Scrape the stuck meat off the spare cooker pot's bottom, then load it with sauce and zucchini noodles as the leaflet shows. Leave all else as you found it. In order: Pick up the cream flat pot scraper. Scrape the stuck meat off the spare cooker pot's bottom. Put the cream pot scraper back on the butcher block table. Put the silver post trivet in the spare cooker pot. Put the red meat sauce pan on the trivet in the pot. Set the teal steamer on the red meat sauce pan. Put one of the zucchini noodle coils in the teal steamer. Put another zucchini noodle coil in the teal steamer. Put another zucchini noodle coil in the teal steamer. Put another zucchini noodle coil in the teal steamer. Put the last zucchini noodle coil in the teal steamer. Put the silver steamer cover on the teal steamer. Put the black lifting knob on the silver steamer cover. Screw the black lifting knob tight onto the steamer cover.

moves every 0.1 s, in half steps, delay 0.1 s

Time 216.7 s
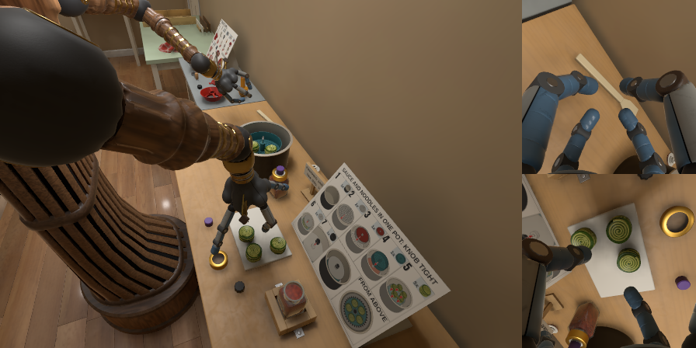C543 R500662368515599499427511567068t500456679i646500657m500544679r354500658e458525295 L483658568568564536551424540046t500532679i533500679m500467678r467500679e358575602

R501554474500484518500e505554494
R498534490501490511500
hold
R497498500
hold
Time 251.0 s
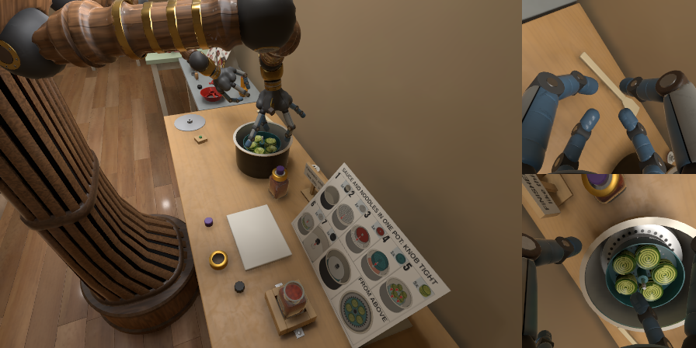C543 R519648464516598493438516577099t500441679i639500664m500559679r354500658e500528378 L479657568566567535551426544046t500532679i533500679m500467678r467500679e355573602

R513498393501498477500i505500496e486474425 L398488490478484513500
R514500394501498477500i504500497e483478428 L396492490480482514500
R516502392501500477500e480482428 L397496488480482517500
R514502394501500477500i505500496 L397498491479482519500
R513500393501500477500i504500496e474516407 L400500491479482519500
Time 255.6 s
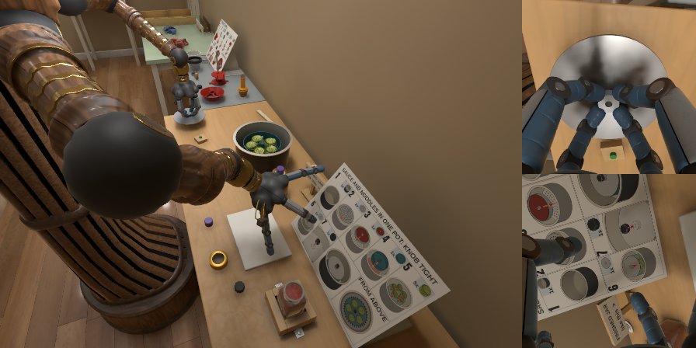C543 R534659377577564498460550577099t500441679i646500657m500559679r354500657e466546300 L409682559500600500534500594021t500520677i521500675m499479677r479500675e325568602

L543412465
L555424455
L563436448
L569448443
L575456440
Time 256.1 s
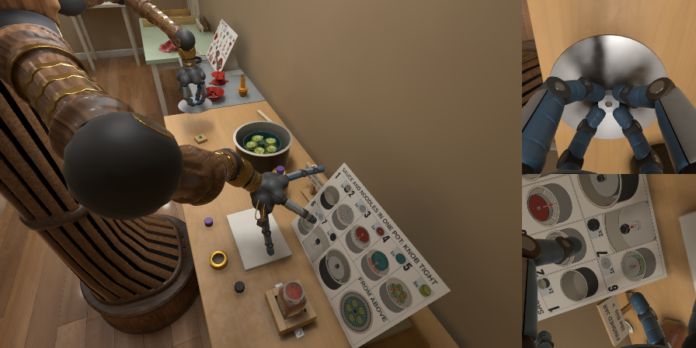C543 R534659377577564498460550577099t500441679i646500657m500559679r354500657e466546300 L423661548500600500534500594021t500520677i521500675m499479677r479500675e340560605

L577464437
L577472437t500482489i477499486m502527483r522500486
L579478436
L580484434
L579488436
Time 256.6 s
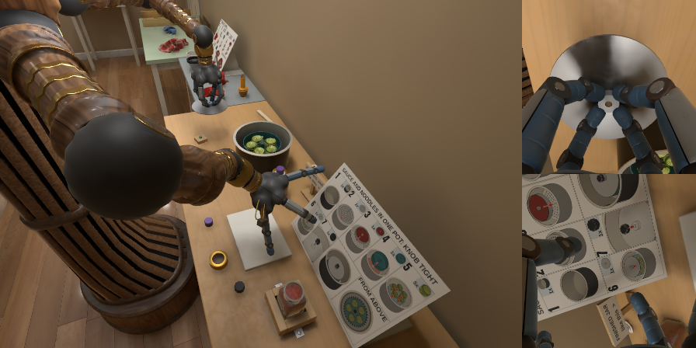C543 R534659377577564498460550577099t500441679i646500657m500559679r354500657e466546300 L445653530499600500534500594021t500520677i521500675m499479677r479500675e369562603

L580490437
L580492437
L580494434e598508453
L579496436e594506449
L580496437e589504445
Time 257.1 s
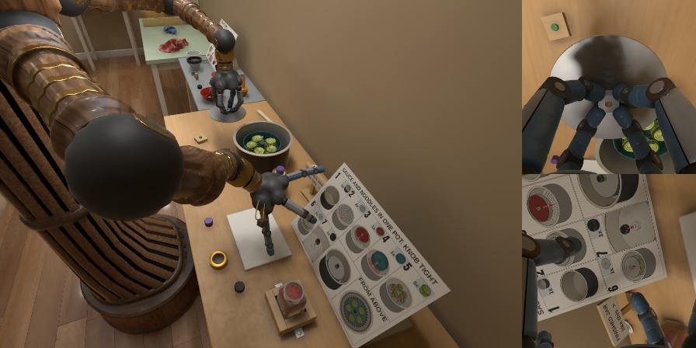C543 R534659377577564498460550577099t500441679i646500657m500559679r354500657e466546300 L470651511499600500534500594021t500520677i521500675m499479677r479500675e403565589

L580496437
L580498437
L580500437
L579504438e573504430
L577510437e568506427
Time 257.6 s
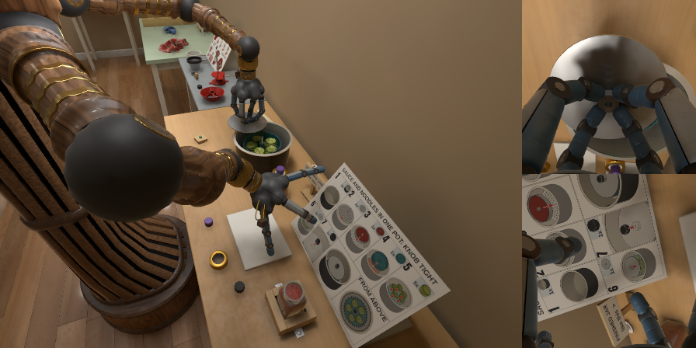C543 R534659377577564498460550577099t500440679i646500657m500559679r354500657e466546300 L491651495499600500534500594021t500520677i521500675m499479677r479500675e421567575

L572518443e560510427
L548526462
L521528484
L504518498
hold
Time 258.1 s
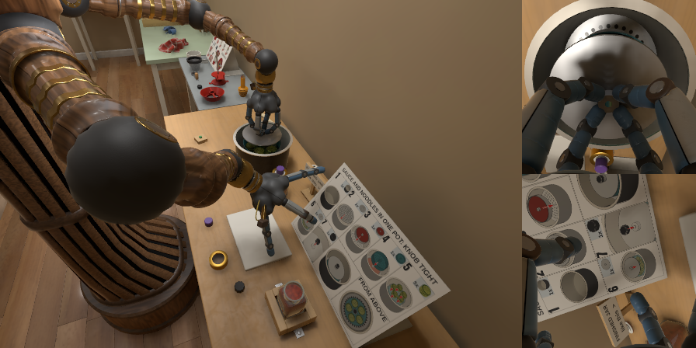C543 R534659377576564498460550577099t500441679i646500657m500559679r354500657e466546300 L505658484499600500534500594021t500520677i521500675m499479677r479500675e434570559

Lm503527483r523501486
hold
hold
L499504502
L499510502
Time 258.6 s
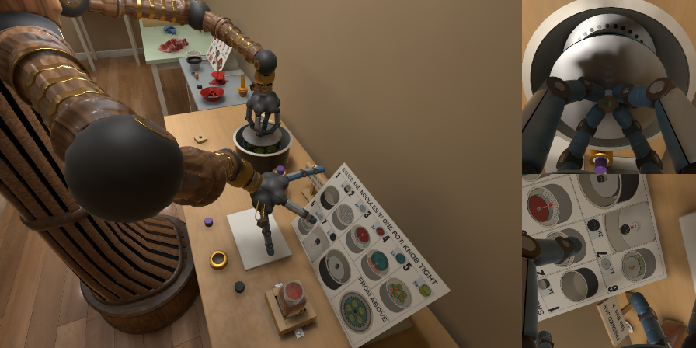C543 R534659377577564498460550577099t500440679i646500657m500559679r354500657e466546300 L505658484500600500534500594021t500520677i521500675m500479677r479500675e434570559

L499512502
L499508502
L497508500
L497508500i476498485
hold
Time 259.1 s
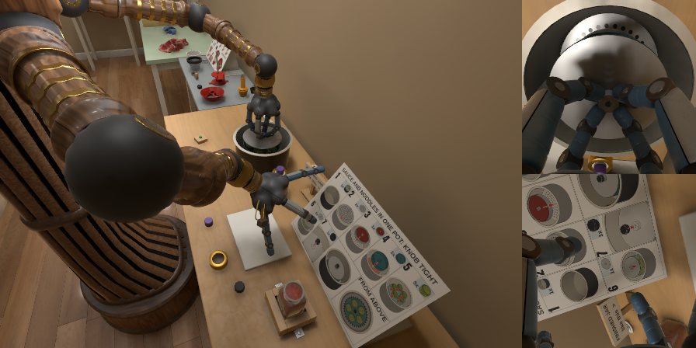C543 R534659377577564498460550577099t500441679i646500657m500559679r354500657e466546300 L505662484500600500535500594021t500520677i521500675m500479677r479500675e434572558

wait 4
L496496502
hold
hold
hold
L497516500
L497530500
L497530500
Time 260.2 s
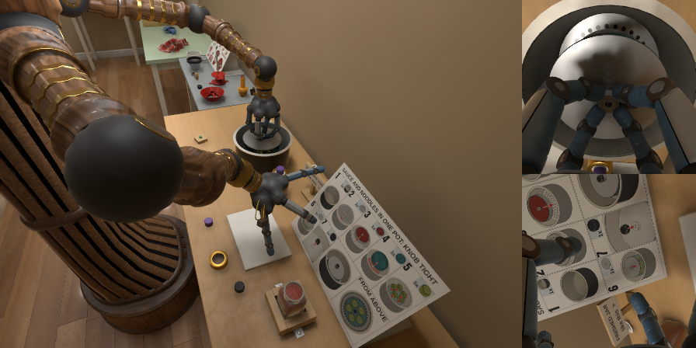C543 R534659377577564498460550577099t500440679i646500657m500559679r354500657e466546300 L505664484500600500535500594021t500520677i521500675m500479677r479500675e434573558

L497520503t500487492i482498489m502520488r518501489
Lt500495498i493499497m501507497r506500497
L497498500t500501500i501500500m500499500r499500500
L497494500t500501500i501500500m500499500r499500500
Lt500502499i501500499m500499499r499500499
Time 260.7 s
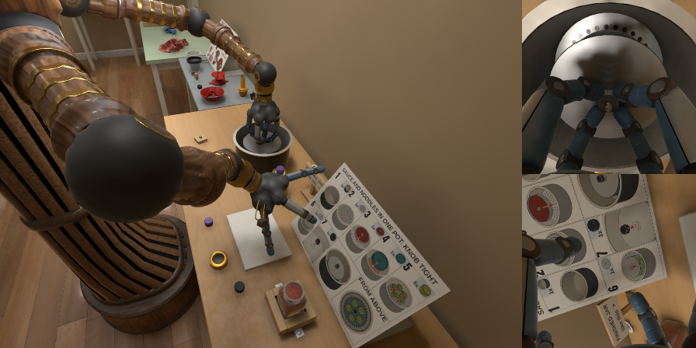C543 R534659377577564498460550577099t500441679i646500657m500559679r354500657e466546300 L505668484500600500535500594025t500522678i523500676m499477678r477500675e434576557

Lt500502499i502500499m500499499r498500499
Lt500507500i505500501m500494500r494500501
Lt500507501i508500502m500493501r492500503
R496492502e497506497 Lt500506501i507500503r493500503
R496488502e491510492 Lt500503501i503500502e504496495
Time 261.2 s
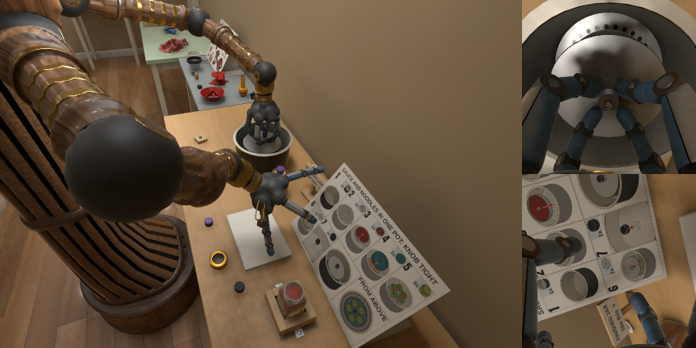C543 R534659377577564498460550577099t500441679i646500657m500559679r354500657e466546300 L505668484500600500534500594038t500529678i529500677m499471678r471500677e434576557

R499486502e488512490 Lt500502501i501500502m500498501r499500502
R499486502e488512490
R497492500e492510494
Li501500500
hold
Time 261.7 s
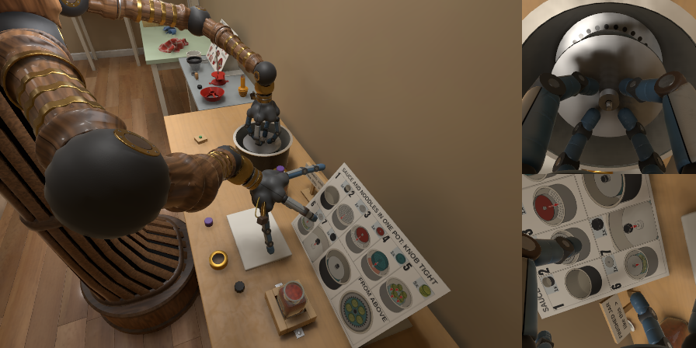C543 R534656377576564498460550577099t500440679i646500657m500559679r354500657e462548297 L505668484500600500534500594043t500531679i531500679m499469679r469500679e434575557

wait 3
R495498503
hold
R497498503
hold
hold
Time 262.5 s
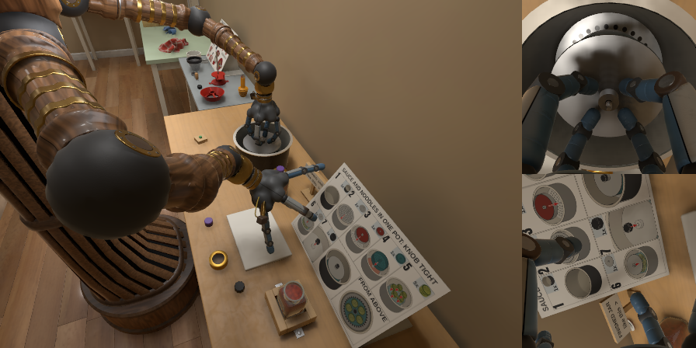C543 R534656377577564498460550577099t500441679i646500657m500559679r354500657e462548297 L505668484500600500534500594043t500531679i532500679m499469679r469500679e434575557

hold
Rt500495501i497500503m500505501r503500503
Rt500484503i486500510m500520503r513500510
Rt500462503i474500517m500532503r526500517
Rt500460499i469500517m500542499r531500517
Rt500470496i477500511m500531496r523500511
Rm500518496
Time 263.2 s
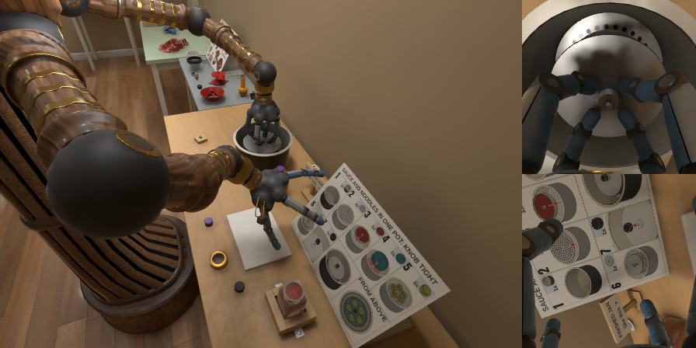C543 R534656377577564498460550577168t500405682i622500673m500592682r378500673e462548297 L505668484500600500534500594043t500531679i532500679m499469679r469500679e434575557

hold
Rt500498500i499500501
Rt500499500m500501500
R488496492502502504500t500510500i494500500m500494500r507500500 L497488500
R468490473504504511500t500512500i488500500m500488500r512500501 L497466500
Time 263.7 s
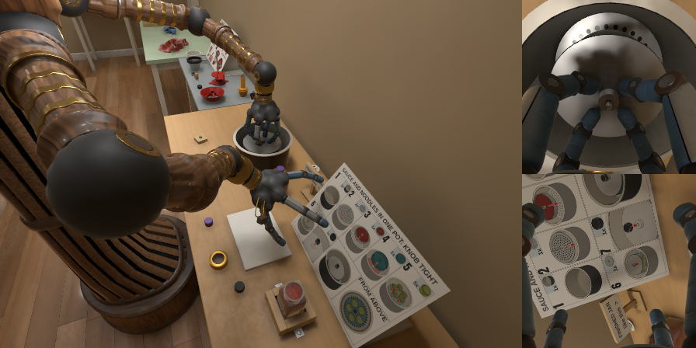C543 R534656377577564498460550577195t500390679i610500679m500610679r390500678e462548297 L505668484500600500534500594043t500531679i532500679m499469679r469500679e434575557

R449488452506508518500t500511500i488500500m500488500r513500500 L494440510502500494500t500505500i504500500m501495500r495500500
R434490436508510525500t500507500i489500500m500489500r512500500 L487422531507500480500t500511500i510500500m501489500r489500500e481452544
R428492431508510528500t500505500i489500500m500488500r511500500 L480424557510500469500t500515500i515500500m500485500r484500500
R426494429507512529500t500504500i489500500m500488500r512500500 L475444581512500468500t500517500i518500500m500482500r482500500
R428496431507512529500t500505500i489500500m500488500r512500500e452428483 L474466599510500469500t500517500i518500500m500482500r482500500
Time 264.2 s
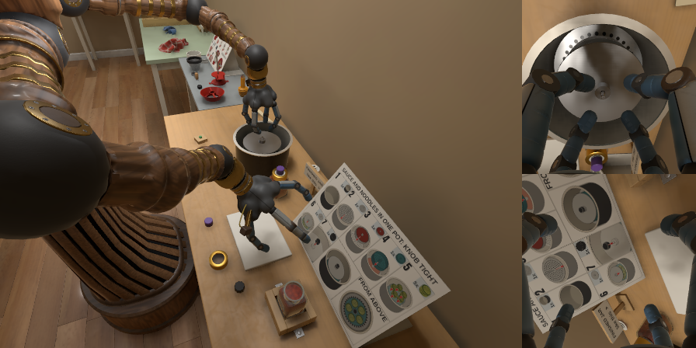C543 R521655363564577497458538582166t500406679i592500679m500592679r408500679e451535289 L504652490514599505534491594063t500542679i541500679m500459679r459500679e429566567

R432500432507512532500t500507500i489500500m500488500r512500500e446438480 L474482604512500468500t500512500i514500500m500486500r487500500
R435508434507512535500t500508500i488500500m500488500r512500500e455448488 L474492604513500469500i508500500
R440516438507512535500t500509500i488500500m500488500r512500500e465460491 L471498604513500469500
R446526443507510535500t500509500i488500500m500488500r512500500e475478492 L473504606512498468500
R453536450507510535500t500509500i488500500m500488500r512500500e494494500 L473508606513498466500
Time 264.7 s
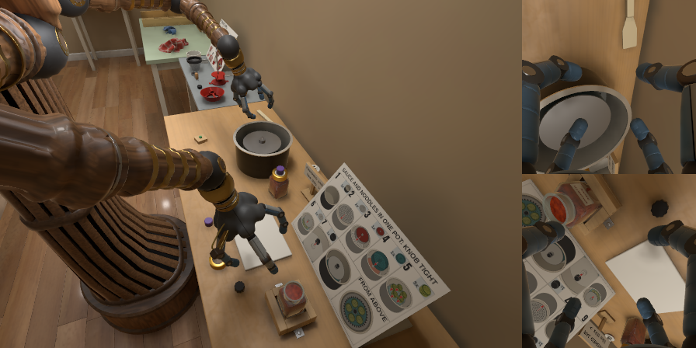C543 R500658344535593496460519590133t500419679i573500679m500571679r429500679e434520282 L497647522545588517527469591099t500559679i560500679m500440679r441500679e400562591

R461550459507512535500t500509500i488500500m500488500r512500500e512514502 L473518603513500466500
R471564470505512534500t500509500i488500500m500488500r512500500e529536506 L474530601513500466500
R480566480504510532500t500511500i488500500m500488500r512500500e531556503 L477540586510500469500
R489556491504506527500t500512500i488500500m500488500r512500500e530558505 L483550554508500475500
R497536497501504517500t500512500i487500500m500488500r512500500e526542506 L489542525507500482500
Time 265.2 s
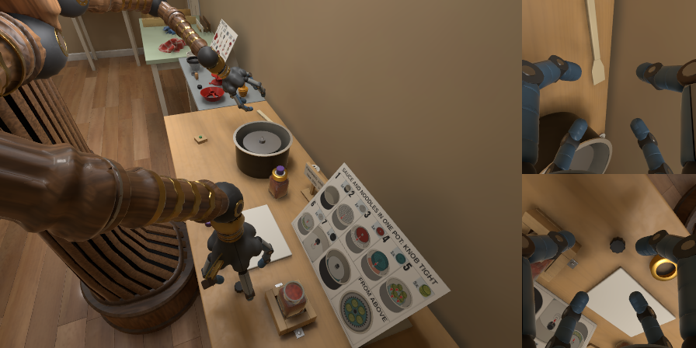C543 R491674335506600500466502594099t500434679i555500679m500553679r447500679e438529282 L492654547568569525516453587100t500560679i560500679m500440679r441500679e373574599

R498516499t500513500i487500500m500488500r512500500e520516507 L495522509
R497502500t500513500i487500500m500488500r512500500e513502506
R497498500500500500500t500513500i494500500m500494500r506500500e507500504
Rt500513500i494500500m500494500r506500500e503506503
Rt500507499i498500499m500498499r502500499
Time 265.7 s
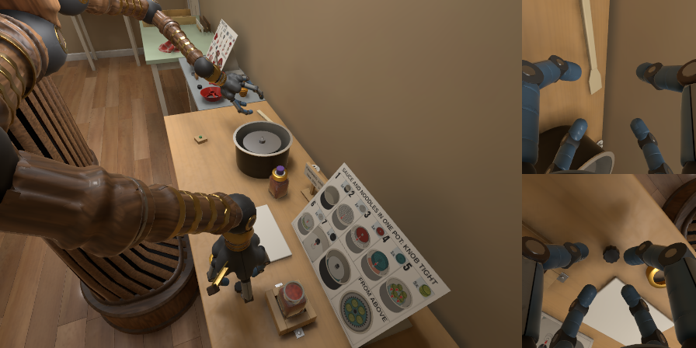C543 R491678334500600501467499594063t500455679i538500679m500538679r462500679e440531283 L492658549572565527513450586100t500560679i560500679m500440679r441500679e371577599

Rt500505497i488500496m500489496r511500496
R496508502t500504500i498500500m500499500r501500500 L497498500
R493538505t500504499i495500498m500496498r504500498e500550494
R493558505t500510497i489500495m500489495r511500495e489584488 Le501502498
R493562505t500501500i503500501m500503501r497500501e492580494 Le500502500
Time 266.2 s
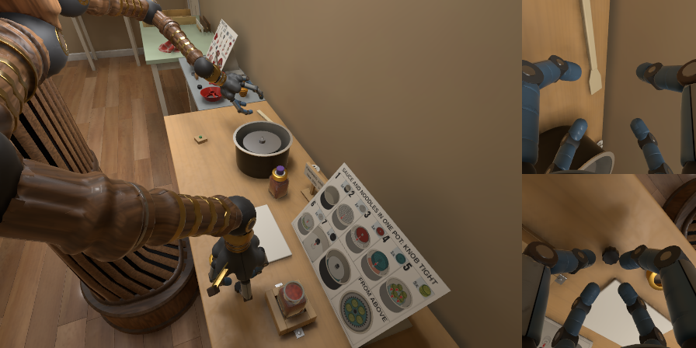C543 R490681335500600501467499594049t500464678i532500678m500532678r468500678e440536282 L491658549571565527513450586100t500560679i560500679m500440679r441500679e371577599

R496554505t500501500i499500500m500499500r501500500e505562504
R497542503498500499500t500497503i509500504m500508504r492500504e510540506
R497528500i505500502r495500502e510526506
R496512502e503518503
Re502504501
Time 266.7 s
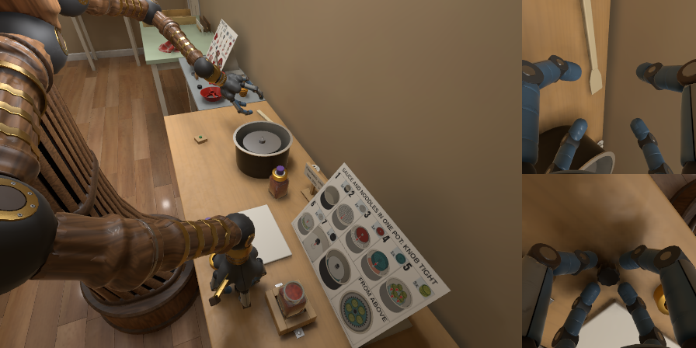C543 R490695335500600501467499594047t500466679i533500678m500533678r467500678e439551282 L492659549571565527513450586100t500560679i560500679m500440679r441500679e371578599

R497498500m500501500
Rt500505499i496500500m500496500r504500500
Rt500511499i490500500m500490500r509500500
Rt500512500i488500500m500488500r511500500
Rt500511500i488500500m500488500r512500500
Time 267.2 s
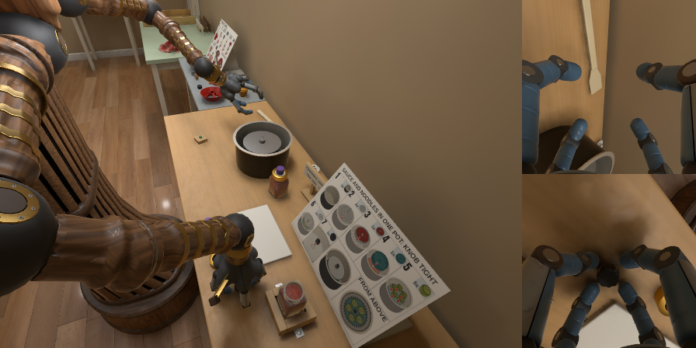C543 R490696335500600500467500594040t500471679i531500679m500531679r469500679e439551282 L492658549571565527513450586100t500560679i560500679m500440679r441500679e371578599

Rt500511500i488500500m500487500r512500500
Rt500503498i496500498m500495497r503500498
Rt500511492i484500489m500483488r515500489
Rt500519487i473500481m500471480r527500481
Rt500522486i470500479m500468478r531500480
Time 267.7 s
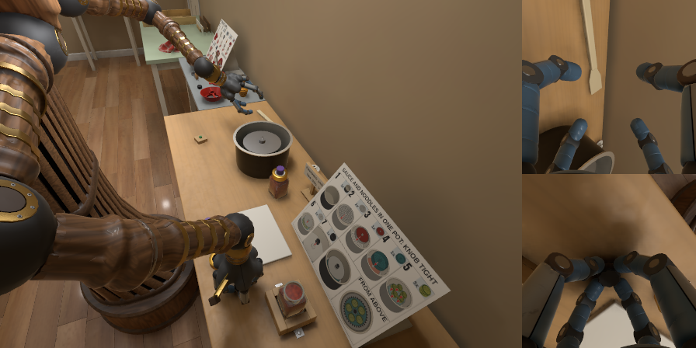C543 R490695335500600500467500594024t500479679i522500678m499522679r477500678e439551282 L492658549571565527513450586100t500560679i560500679m500440679r441500679e371578599

Rr530500481
R497498500i471501481m501469480
Rm502469480
Rr530499481
R499488502500498500500
R499462502500494500500
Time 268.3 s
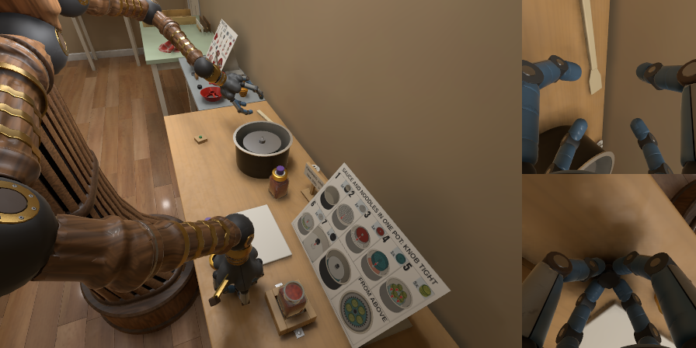C543 R490695335500600500467500594023t500479678i521500678m499522678r477500678e439550282 L492658549571565527513450586100t500560679i560500679m500440679r441500679e371578599

R498434506500488500500
R497414519500476500500
R501404533500466500500
R502406549500462500500e530416523
R505416565500462500500
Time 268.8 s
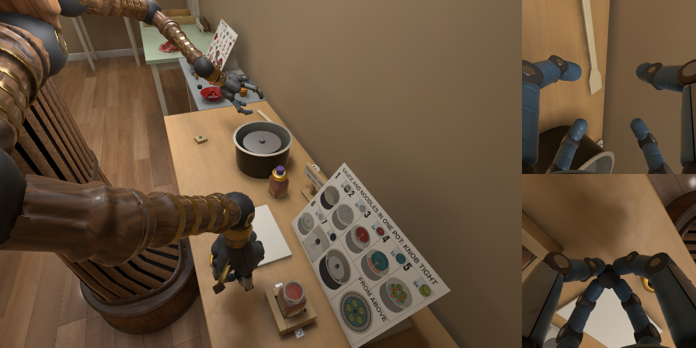C543 R490678339501600500451500587023t500479678i521500678m499522678r477500678e440536282 L491658549572565527513450586100t500560679i560500679m500440679r441500679e371578599

R506430579500462503500
R508442589500462503500e540492527
R509452594502462501500e540512524
R506460597500462500500
R508468602500462500500
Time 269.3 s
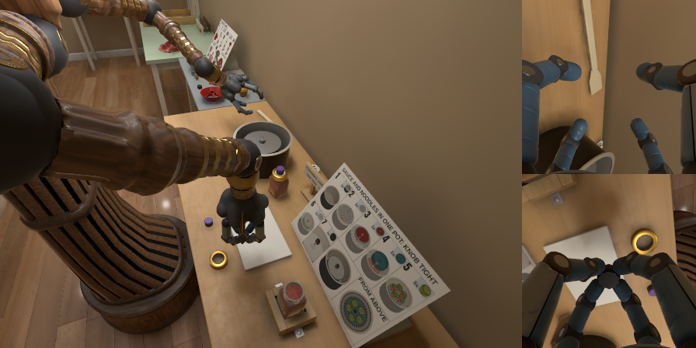C543 R493659363500600500421500562023t500479678i521500678m499522678r477500678e453525292 L492658549571565527513450586100t500560679i560500679m500440679r441500679e371578599

R508476607502462501500
R510482606500462500500e578504566
R510484606501464498500e575504572
R508488604503464500500i472501482m503469480e571508577
R508492604502462501500
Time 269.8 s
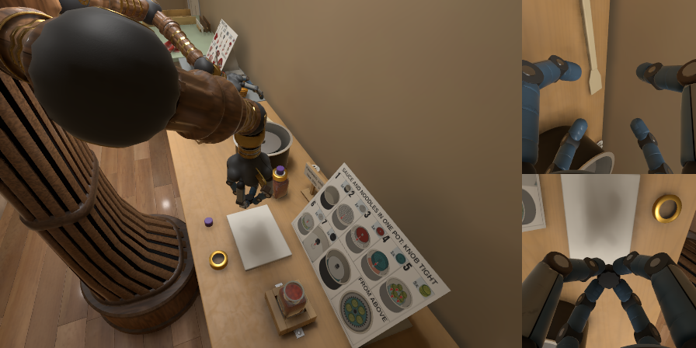C543 R496653392500600500405500530023t500479678i521500678m499522678r477500678e473525310 L492658549571565527513450586100t500560679i560500679m500440679r441500679e371578599

R508494604500462500500
R508494604501464498500
R510494606501462498500e557514588
R510494606501462498500e553512595
R507494606501464498500e547514596
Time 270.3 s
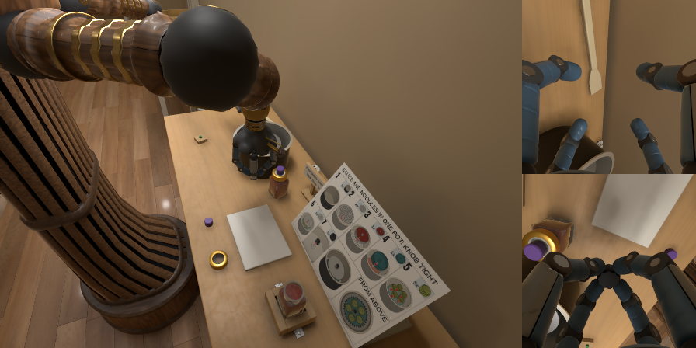C543 R499652418500600500400500498023t500479678i521500678m499522678r477500678e486529329 L492658549571565527513450586100t500560679i560500679m500440679r441500679e371578599

R508496604501464498500e541518593
R510496603501462498500e536520596
R508498604503462500500e530520594
R508498604503462500500
R510500603501464498500
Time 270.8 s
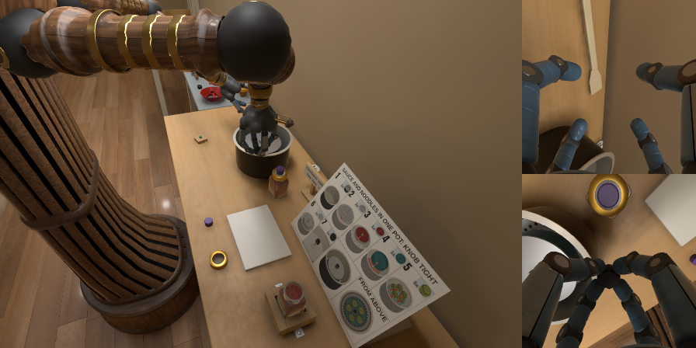C543 R502652450500600500409500459023t500479678i521500678m499522678r477500678e498534359 L491658549571565527513450586100t500560679i560500679m500440679r441500679e371578599

R510502603501464498500e517526604
R510508603501462498500e512526600
R511514601501462498500e507532603
R508520586501468498500 Le507498498
R503526552501478498500
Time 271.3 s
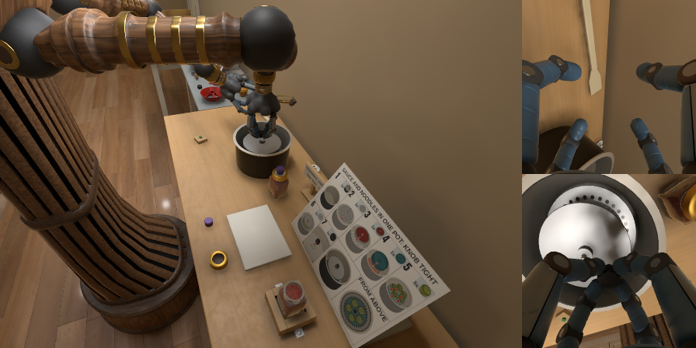C543 R505654476499600500426499432023t500479678i521500678m499522678r477500678e501539381 L491658549571565527513450586100t500560679i560500679m500440679r441500679e371578599

R500524521503488497500
R499516502
hold
hold
Rt499522486i473502483m503469479r530498481
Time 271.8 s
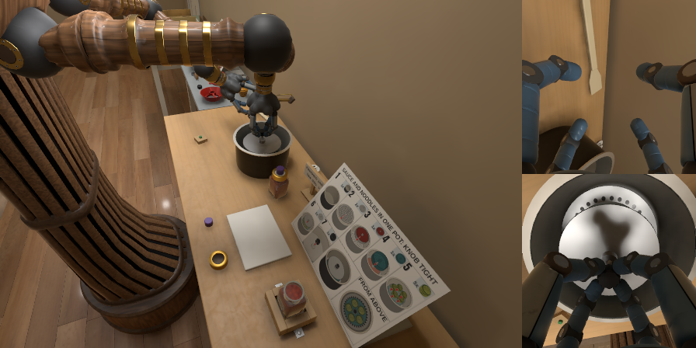C543 R505659484500600500435500424023t500479678i521500678m499522678r477500678e501543389 L491658549572565527513450586100t500560679i560500679m500440679r441500679e371577599

hold
R500498497
R501498496
R502498494
hold
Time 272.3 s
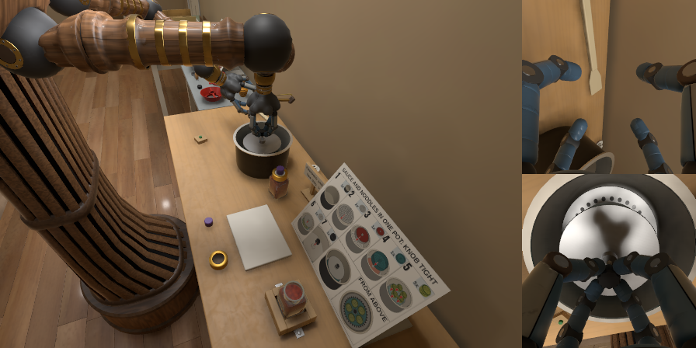C543 R505659484500600500434501425023t500479678i521500678m499522678r477500678e501543389 L491658549571565527513450586100t500560679i560500679m500440679r441500679e371577599

hold
hold
R497504497
R497512500
R498514499
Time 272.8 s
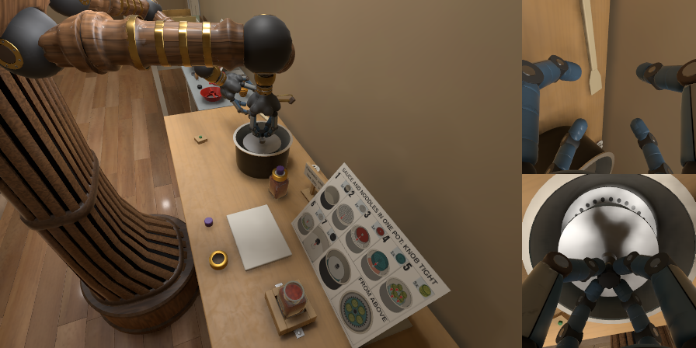C543 R505659484500600500434501425023t500480678i521500678m499522678r477500678e501544389 L491658549572565527513450586100t500560679i560500679m500440679r441500679e371577599

R498514499
R497514497
R497514497
R497508497
hold
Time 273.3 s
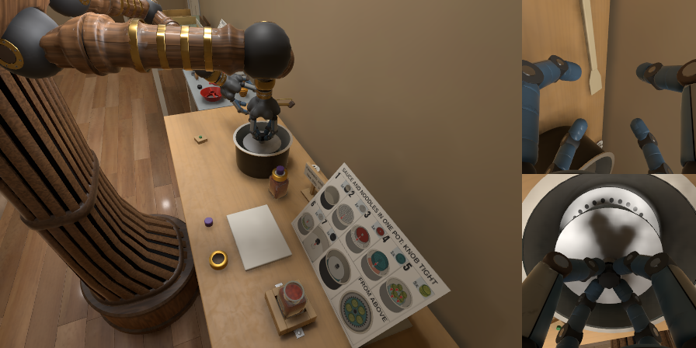C543 R506664484501600500434501425023t500479678i521500678m499522678r478500678e501547389 L491658549571565527513450586100t500560679i560500679m500440679r441500679e371577599

hold
R497502497500516500500
R497504497500534500500
R497504497499560502500e499508507
R497504497500584503500
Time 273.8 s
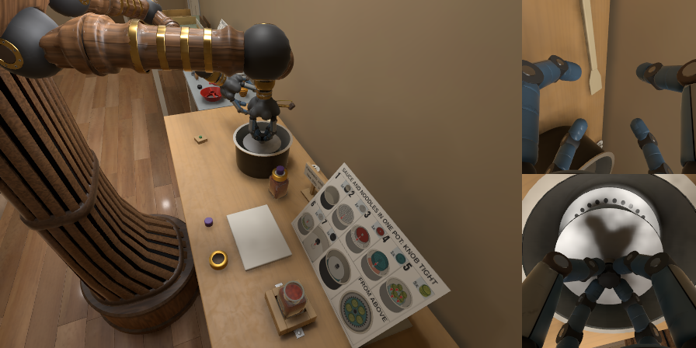C543 R506664484501600500422501437023t500479678i521500678m500522678r478500677e501548389 L491658549572565527513450586100t500560679i560500679m500440679r441500679e371577599

R497502497502594501500e500508500
R497502497500596500500
R497502497500596500500e499508510
R497502497500594500500
R497504497500594500500e499510507
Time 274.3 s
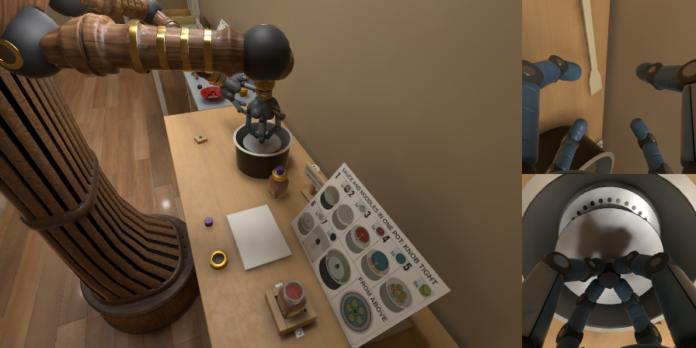C543 R506664484501600500402501520023t500479678i521500678m500522678r478500678e501548389 L491658549572565527513450586100t500560679i560500679m500440679r441500679e371577599

R497502497502596501500
R497502497502596501500e500510500
R498502499502594501500t499522487r529497482
R498502499499594502500t499522487e499512507
R498502499499596502500t499522487i472503483e499508504
